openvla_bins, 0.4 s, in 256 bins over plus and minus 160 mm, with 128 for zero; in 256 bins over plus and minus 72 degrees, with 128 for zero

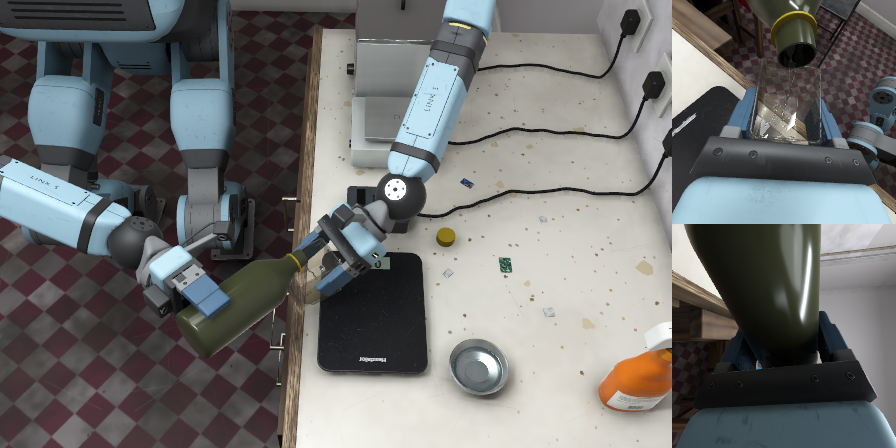R -162 128 882, 73 58 -37, 9 -61 -79, 70. L -32 70 1011, -75 65 10, -53 -69 50, 60. Camera 1670, 0 -59 -81

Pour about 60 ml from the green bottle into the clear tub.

128 126 127 127 127 129 174 128 128 128 128 128 128 153
